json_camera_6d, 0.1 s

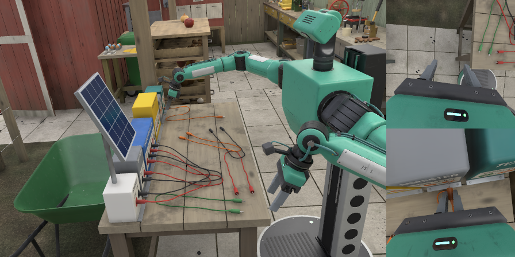R -152 -127 1900, -34 84 42, 2 -44 90, 13. L 222 192 889, -35 82 46, 13 -44 89, 66. Base. Camera 1610, -8 -90 -44
{"right": {"position": [-0.152, -0.127, 1.900], "rotation": [-0.939, -0.316, -0.139, 0.017, -0.443, 0.896], "gripper": 0.013}, "left": {"position": [0.222, 0.192, 0.889], "rotation": [-0.927, -0.371, -0.047, 0.131, -0.440, 0.888], "gripper": 0.066}, "base": [0.000, 0.000, 0.000]}

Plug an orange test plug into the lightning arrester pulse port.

{"right": {"position": [-0.160, -0.127, 1.901], "rotation": [-0.938, -0.317, -0.139, 0.017, -0.444, 0.896], "gripper": 0.000}, "left": {"position": [0.222, 0.192, 0.889], "rotation": [-0.927, -0.371, -0.048, 0.131, -0.442, 0.887], "gripper": 0.066}, "base": [0.000, 0.000, 0.000]}
